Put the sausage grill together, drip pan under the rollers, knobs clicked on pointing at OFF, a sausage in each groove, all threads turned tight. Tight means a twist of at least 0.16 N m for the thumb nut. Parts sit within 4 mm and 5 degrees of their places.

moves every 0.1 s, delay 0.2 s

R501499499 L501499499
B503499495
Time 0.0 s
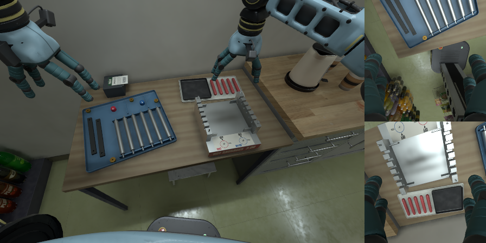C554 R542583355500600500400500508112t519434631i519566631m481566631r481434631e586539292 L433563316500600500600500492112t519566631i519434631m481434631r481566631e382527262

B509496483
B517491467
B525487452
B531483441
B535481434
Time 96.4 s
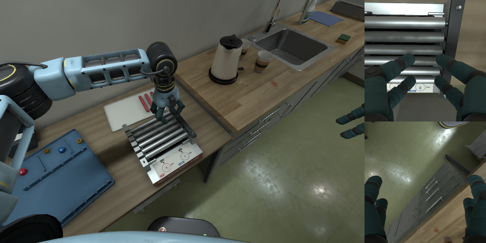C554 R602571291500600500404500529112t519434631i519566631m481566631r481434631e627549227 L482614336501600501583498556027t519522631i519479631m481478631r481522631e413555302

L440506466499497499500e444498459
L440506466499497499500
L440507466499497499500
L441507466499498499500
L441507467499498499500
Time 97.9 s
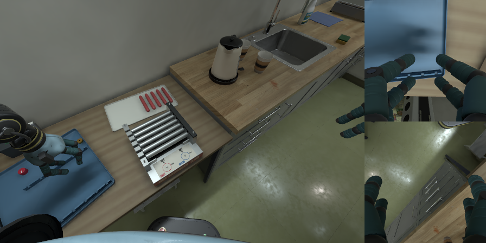C554 R602571292500600500404500529112t519434631i519566631m481566631r481434631e628549228 L406623294508600502575493566027t519522631i519479631m481478631r481522631e375550224

L442514468500497499500e515495464
L443515468500497499500e514498470
L443517468500497499500e512499476
L444518468e509501484
L444519468500497500500e506503490
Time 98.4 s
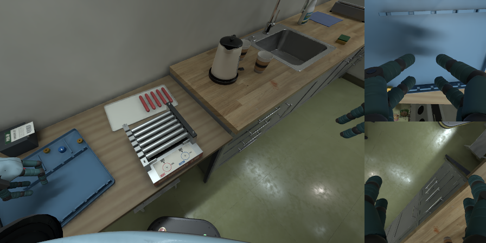C554 R602570292500600500404500529112t519434631i519566631m481566631r481434631e628549228 L383629282510599502572491569027t519522631i519479631m481478631r481522631e380548210

L445519469500497500500e504504493
L447519470500497500500
L451518473500498500500
L461515479
L473511485500499500500
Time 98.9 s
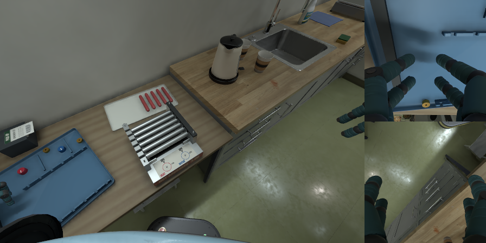C554 R602570292500600500404500529112t519434631i519566631m481566631r481434631e628549229 L357638267512599503569489572027t519522631i519479631m481478631r481522631e383549205

L485506492
hold
hold
hold
hold
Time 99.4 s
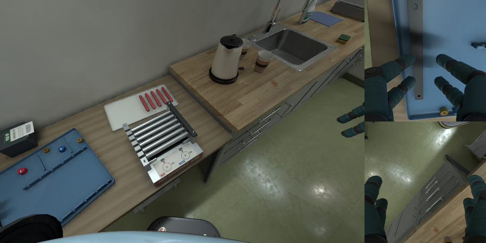C554 R602570292500600500404500529112t519434631i519566631m481566631r481434631e628549229 L350641263512599503568489573027t519522631i519479631m481478631r481522631e382550206

hold
L501499501
L502499501
hold
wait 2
L500507499
